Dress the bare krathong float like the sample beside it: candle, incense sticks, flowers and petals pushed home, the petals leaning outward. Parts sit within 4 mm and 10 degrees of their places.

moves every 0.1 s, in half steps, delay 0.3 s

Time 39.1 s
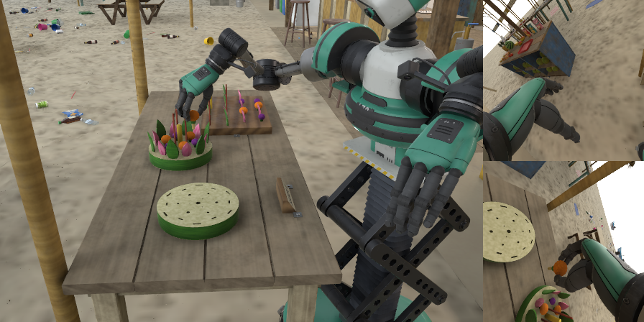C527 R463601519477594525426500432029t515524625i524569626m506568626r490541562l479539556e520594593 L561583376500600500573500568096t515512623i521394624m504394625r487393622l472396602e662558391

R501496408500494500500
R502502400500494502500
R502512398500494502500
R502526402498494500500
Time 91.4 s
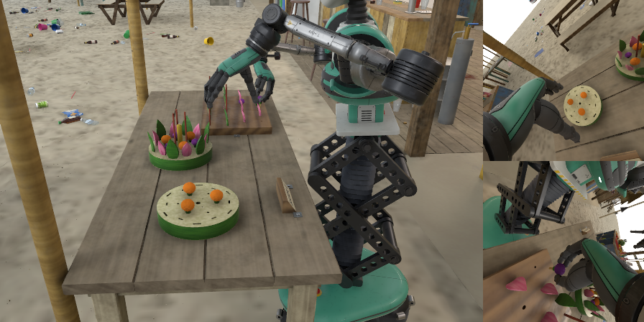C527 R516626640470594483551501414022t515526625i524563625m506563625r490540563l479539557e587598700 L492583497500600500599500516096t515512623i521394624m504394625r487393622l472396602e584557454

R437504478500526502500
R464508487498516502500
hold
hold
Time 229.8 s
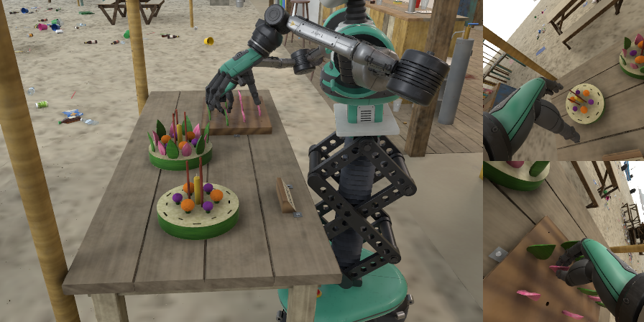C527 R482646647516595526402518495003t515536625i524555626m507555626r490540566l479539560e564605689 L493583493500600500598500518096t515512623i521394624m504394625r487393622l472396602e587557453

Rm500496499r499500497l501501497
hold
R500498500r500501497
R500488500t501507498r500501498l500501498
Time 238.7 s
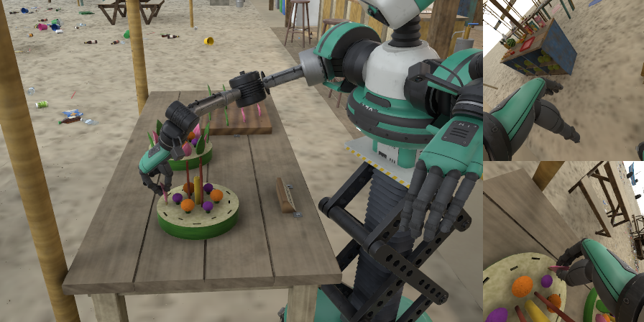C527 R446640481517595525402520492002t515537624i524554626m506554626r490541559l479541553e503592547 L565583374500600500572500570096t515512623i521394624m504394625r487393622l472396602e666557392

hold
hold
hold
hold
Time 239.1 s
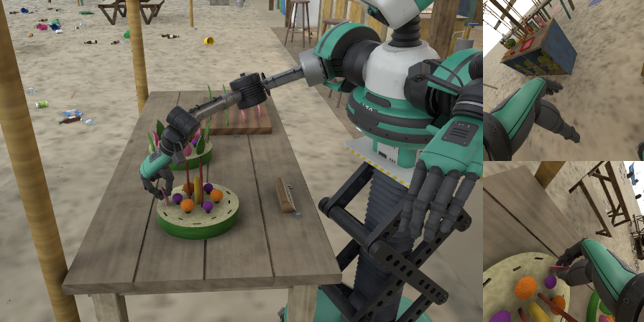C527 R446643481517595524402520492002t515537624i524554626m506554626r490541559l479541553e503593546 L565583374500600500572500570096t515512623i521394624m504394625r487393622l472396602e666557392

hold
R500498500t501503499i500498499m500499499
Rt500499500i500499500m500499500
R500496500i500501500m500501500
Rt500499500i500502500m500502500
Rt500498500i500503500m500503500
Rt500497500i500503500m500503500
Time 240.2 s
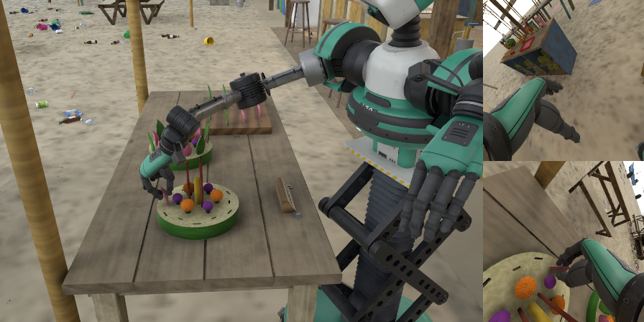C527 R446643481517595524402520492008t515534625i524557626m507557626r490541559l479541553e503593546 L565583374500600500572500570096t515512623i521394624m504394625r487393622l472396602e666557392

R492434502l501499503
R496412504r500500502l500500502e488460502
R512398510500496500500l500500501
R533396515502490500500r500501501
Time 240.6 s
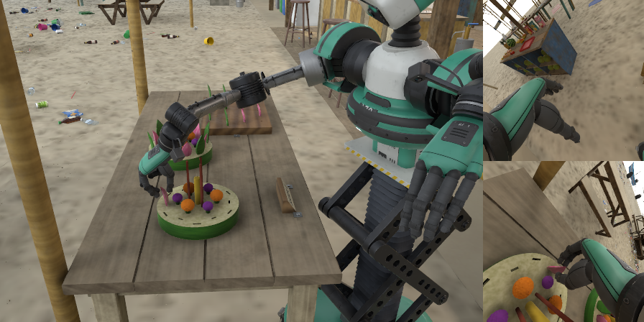C527 R445639481517595525402519492018t515530625i524563626m507563626r490539563l479539557e502592546 L565583374500600500572500570096t515512623i521394624m504394625r487393622l472396602e666557392

R555408522502480500500r500501501
R571422527502472502500
R575440527502468502500t500499500i500501500m500501500
R569458523502470500500
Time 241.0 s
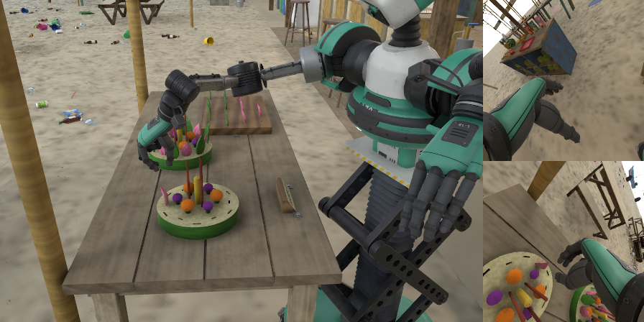C527 R447619483516595525402519489018t515530625i524563626m507563626r490540565l479539559e500584549 L565584374500600500572500570096t515512623i521394624m504394625r487393622l472396602e666557392

R547476516502480498500
R522490507
hold
hold
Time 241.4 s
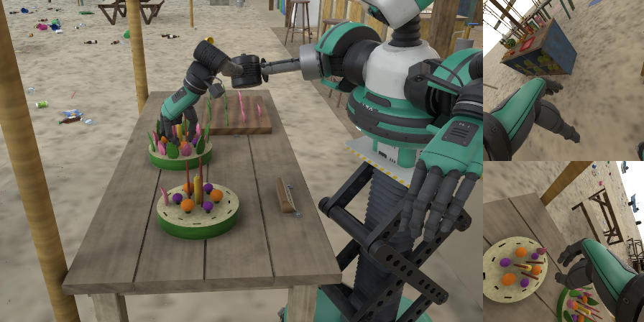C527 R462606488508596528407517469020t515530625i524564626m507564626r490540566l479539559e501582560 L565583374500600500572500570096t515512623i521394624m504394625r487393622l472396602e666557392

hold
B500497497
B500490490
B499481480
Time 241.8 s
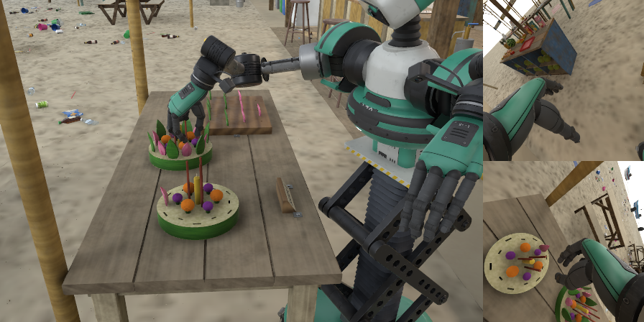C527 R464604489508595529408518465020t515529625i524564626m507564626r490540566l479539559e501582561 L565584374500600500572500570096t515512623i521394624m504394625r487393622l472396602e666557392

R496502508 B498471469
B498462460
B497455452
B496449445
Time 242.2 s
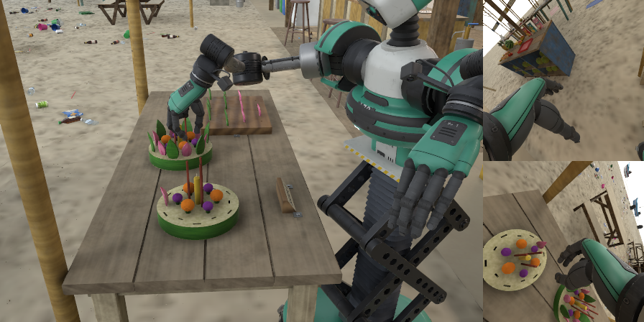C527 R463604495509595530407518468020t515529625i524564626m507564626r490540566l479539559e502582568 L561584377500600500574500568096t515512623i521394624m504394625r487393622l472396602e661557394

B495445440
B495442437
B495440435
B495439434
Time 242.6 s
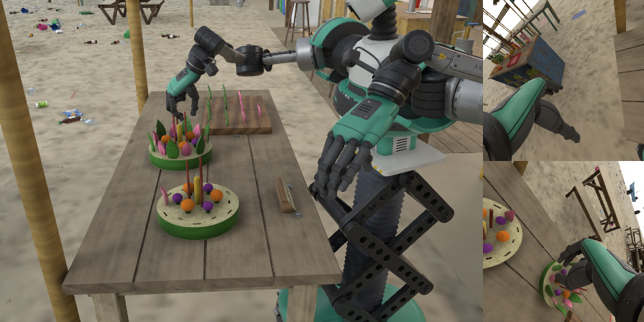C527 R457605533513595528404519481020t515529625i524564626m507564626r490540566l479539559e506582599 L537584403500600500582500557096t515512623i521394624m504394625r487393622l472396602e640557404

B495441436
B495444439
B496448444
B497454451
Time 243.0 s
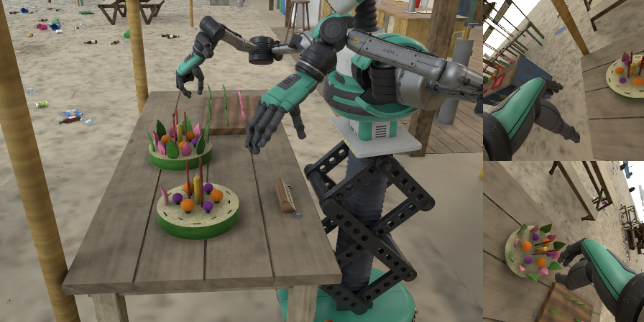C527 R459605585518595524402519500020t515529625i524564626m507564626r490540566l479539559e519582640 L512584442500600500592500540096t515512623i521394624m504394625r487393622l472396602e613557424

B498462459
B498471467
B499479477
B500489488
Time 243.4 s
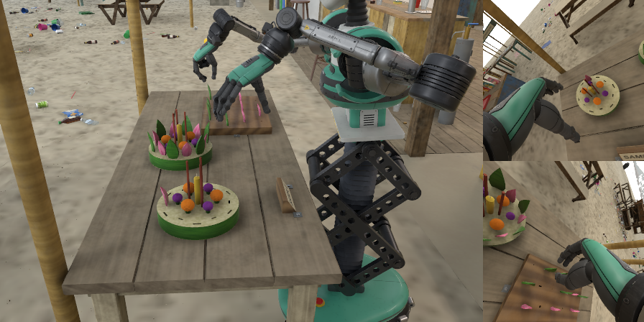C527 R468605630522595521403518516020t515529625i524564626m507564626r490540566l479539559e536582674 L497583480500600499597500524096t515512623i521394624m504394625r487393622l472396602e593557444

hold
hold
hold
hold
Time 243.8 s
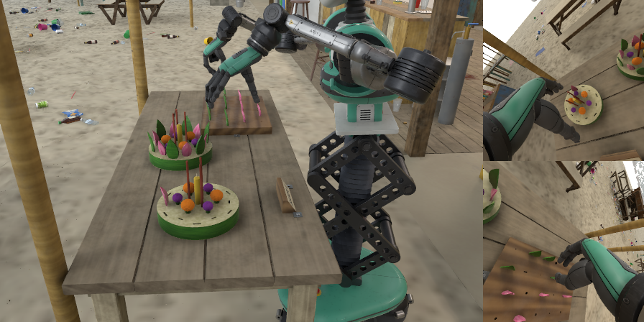C527 R475605649523595519405518523020t515529625i524564626m507564626r490540566l479539559e546582687 L493583497500600499599500517096t515512623i521394624m504394625r487393622l472396602e585557454

hold
R526492495500488500500
R551486482502476500500e527488527
R573494473502470502500e541482539
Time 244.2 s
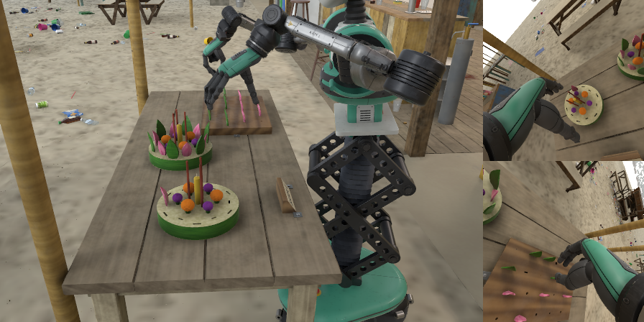C527 R474604647523595520405518523020t515529625i524564626m507564626r490540566l479539559e546582687 L492584495500600500599500517096t515512623i521394624m504394625r487393622l472396602e586557454

R581510471502466502500
R577544475500472500500
R563572478500482498500
R545594484500490498500
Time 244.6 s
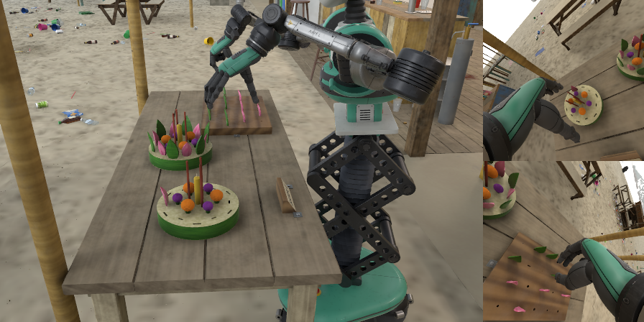C527 R483603645519595524402517510020t515529625i524564626m507564626r490540566l479539559e551580692 L492584496500600500599500517096t515512623i521394624m504394625r487393622l472396602e586557454

R528600489
R516592495
R508580498498500500500
R502562500
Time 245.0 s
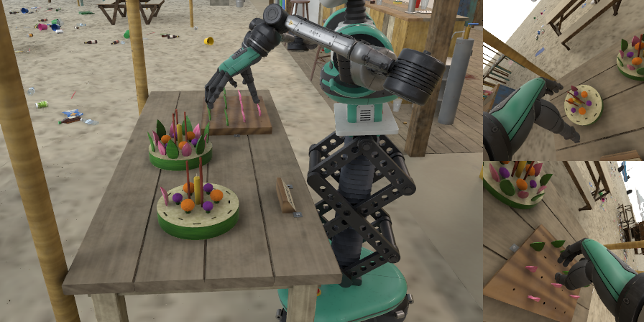C527 R496616640515595527402517495020t515529625i524564626m507564626r490540566l479539559e560585697 L493583496500600500599500517096t515512623i521394624m504394625r487393622l472396602e586557454

R500546500e508508500
R500524498
R500508500
hold
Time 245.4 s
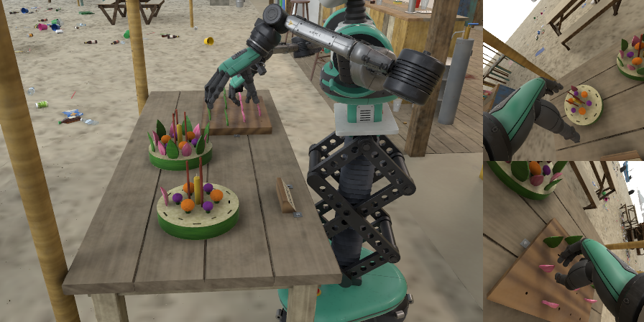C527 R499634640515595527402517495020t515529625i524564626m507564626r490540566l479539559e565591698 L493583496500600500599500517096t515512623i521394624m504394625r487393622l472396602e585557454

hold
hold
hold
hold
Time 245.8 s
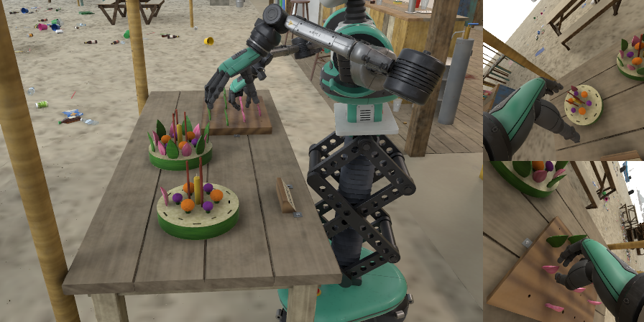C527 R499637639515595527402517495020t515529625i524564626m507564626r490540566l479539559e565591698 L493584496500600500599500517096t515512623i521394624m504394625r487393622l472396602e586557454

hold
hold
R500498498
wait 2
R500500500
hold
R500502500
R500508502
R500516502
R504524502
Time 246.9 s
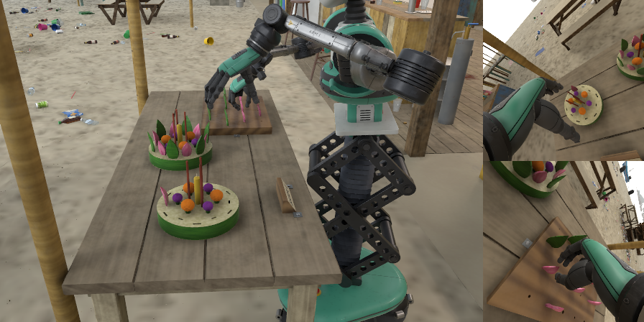C527 R499637639515595527402517495020t515529625i524564626m507564626r490540566l479539559e565591697 L493583496500600500599500517096t515512623i521394624m504394625r487393622l472396602e586557454

R506530500t500503500i500497500m500497500
R508530500t500505499i499496499m500497499
R506524500t500503500i500497500
R504514500t500501500i500499500m500499500
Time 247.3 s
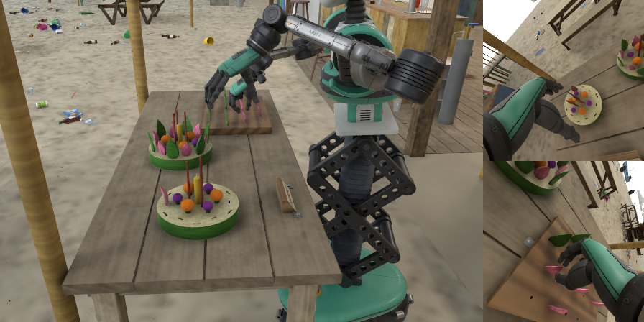C527 R499641639515595527402517495020t515529625i524564626m507564626r490540566l479539559e566592697 L492583496500600500599500517096t515512623i521394624m504394625r487393622l472396602e586557454

hold
hold
Rt500503500i500496500m500497500
Rt500505500i500494500m500495500
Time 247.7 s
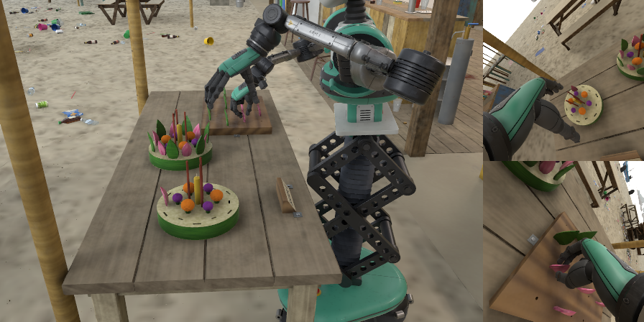C527 R500646640515595527402517495014t515533624i524561626m507561625r490540566l479539559e567594697 L493583496500600500599500517096t515512623i521394624m504394625r487393622l472396602e586557454

Rt500505500i500494500m500494500
Rt500505500i500493500m500494500
Rt500503500i500498500m500494500
Rt500503499i499497498m500498499
Rt500507498i499496498m499498498r500500498l500501498
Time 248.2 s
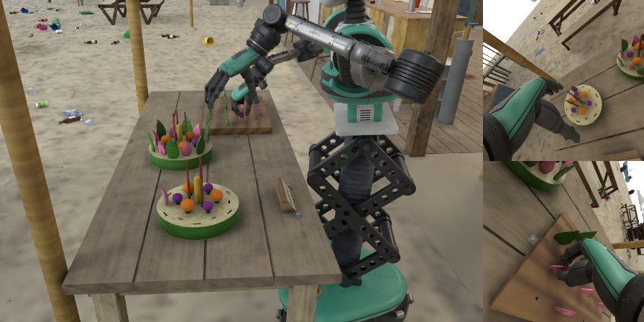C527 R500646639515595527402517495005t515536625i524556626m507557626r490540566l479539559e567594697 L493583496500600500599500517096t515512623i521394624m504394625r487393622l472396602e586557454

Rt501507497i499496498r500500497l501500497
hold
Rr500500497l500500498
hold
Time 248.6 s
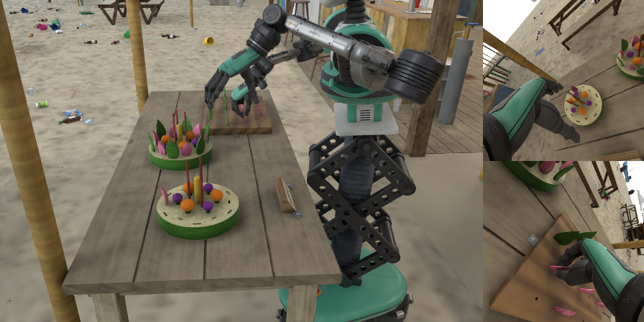C527 R500646639515595527402517495003t515537625i524555626m507555626r490540565l479539559e567594697 L492584496500600500599500517096t515512623i521394624m504394625r487393622l472396602e586557454

Rr500501497l500501498
hold
R500498500
R500486500
R500474500
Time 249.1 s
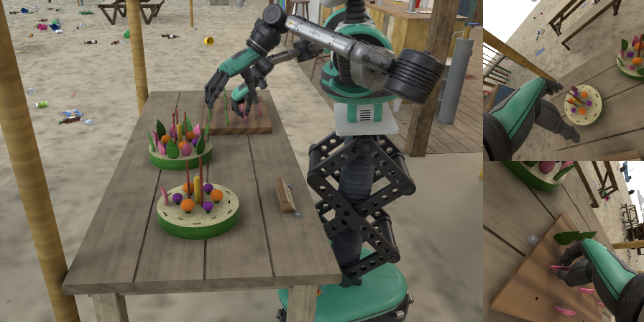C527 R500646639515595527402517495002t515537624i524554626m506555625r490541560l479540555e567594697 L492583496500600500599500517096t515512623i521394624m504394625r487393622l472396602e586557454

R500464500
R500458500500500498500
R498442500
R496426500
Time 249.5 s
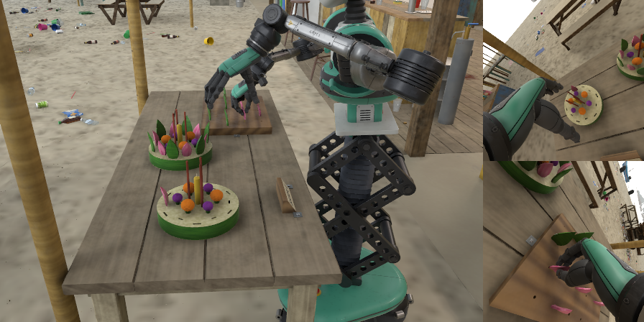C527 R500642639515595527402517495002t515537624i524554626m506555625r490541560l479540554e567593698 L492583496500600500599500517096t515512623i521394624m504394625r487393622l472396602e586557454

R486410497500496500500e474468497
R476404493500492500500e464466491
R464404491502488500500e457470484
R452410486502486500500e451472478
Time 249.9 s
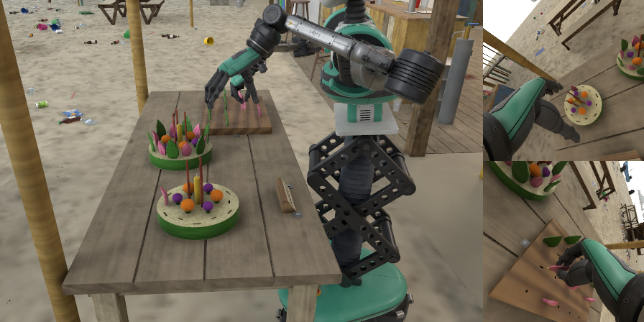C527 R499629639516595526402518494002t515538624i524554626m506555625r490541560l479540554e565590698 L493583496500600500599500517096t515512623i521394624m504394625r487393622l472396602e586557454

R441422482500482500500
R433436480500480500500
R437454482500482500500
R447468484500484500500
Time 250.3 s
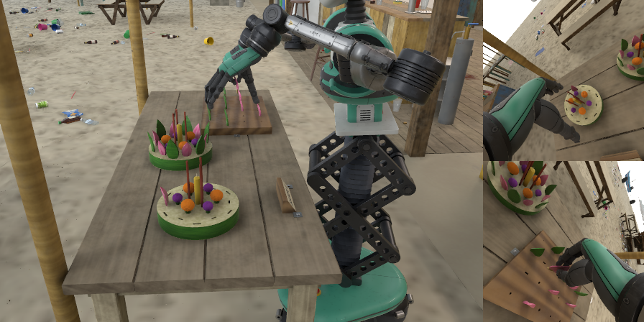C527 R490609637513595528403517485002t515538624i524554626m506555625r490541560l479540554e556583695 L493583496500600500599500517096t515512623i521394624m504394625r487393622l472396602e586557454

R470484491
R490494498
R500500502
hold
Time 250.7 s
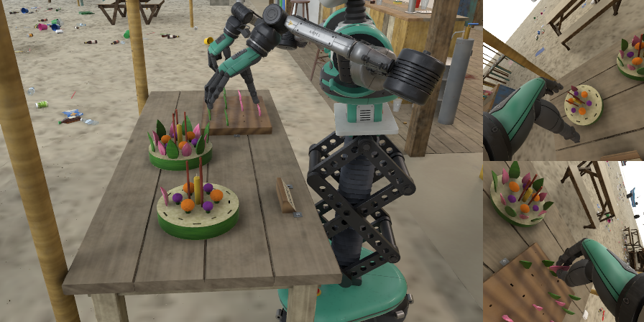C527 R478600633510595530405518473002t515538624i524554626m506555625r490541560l479540554e546579688 L492584496500600500599500517096t515512623i521394624m504394625r487393622l472396602e586557454

hold
hold
B500502502
B500508508
R500500498500498500500 B500517516
